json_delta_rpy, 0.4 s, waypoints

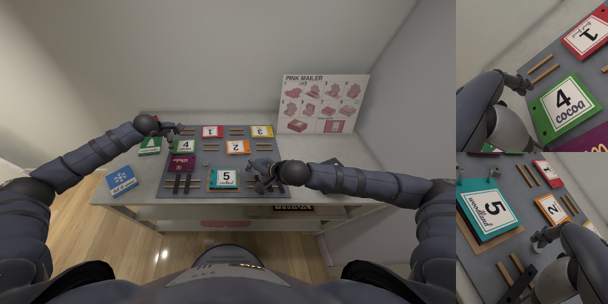R 418 -115 64, 1 1 -100, 88 48 1, 96, tips 15 -9 124, 23 102 125, 6 102 125, -10 40 66, -22 39 60. L 599 249 90, 1 0 -100, -100 -1 -1, 95, tips 15 8 124, 24 -102 125, 6 -102 125, -10 -40 66, -21 -39 60. Base. Head 0 52. Camera 125 0 616, 61 0 -79, 0 -100 0

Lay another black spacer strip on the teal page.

{"right": {"position": {"x": -2.0, "y": -16.9, "z": -11.3}, "rotation": {"roll": -0.5, "pitch": -0.1, "yaw": -20.7}, "thumb": {"thumb_x": 0.1, "thumb_y": 0.3, "thumb_z": 0.1}, "index": {"index_x": -0.1, "index_y": 0.3, "index_z": 0.1}, "middle": {"middle_x": 0.0, "middle_y": 0.2, "middle_z": 0.0}, "little": {"little_x": 0.3, "little_y": 0.2, "little_z": -0.3}}, "left": {"position": {"x": 0.3, "y": 0.1, "z": -0.3}, "thumb": {"thumb_x": -0.1, "thumb_y": 0.2, "thumb_z": 0.6}, "index": {"index_x": -0.7, "index_y": -0.6, "index_z": -0.3}, "middle": {"middle_x": -0.1, "middle_y": -0.6, "middle_z": 0.1}, "ring": {"ring_x": -0.1, "ring_y": 0.2, "ring_z": -0.5}, "little": {"little_x": 0.7, "little_y": 0.8, "little_z": -0.5}}, "head": {"pan": 0.0, "tilt": -0.1}}
